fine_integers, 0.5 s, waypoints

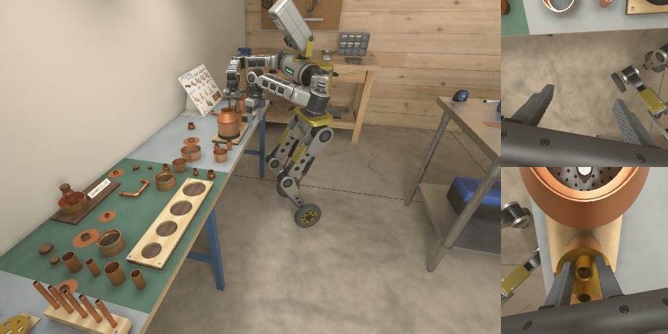R 424 -93 136, 0 0 -100, 95 -31 0, 32. L 400 280 215, 0 1 -100, -73 -68 -1, 85. Base. Camera 729 1350 720, -22 -79 -57, -96 28 -2
42360,-9295,13635,25361,18505,-53,3192,39973,28007,21493,-28763,12464,-24,8462,0,0,0

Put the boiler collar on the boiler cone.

42757,-11496,17635,25375,18518,-72,3192,46691,26037,16493,-28755,12610,-23,8762,-11,0,9
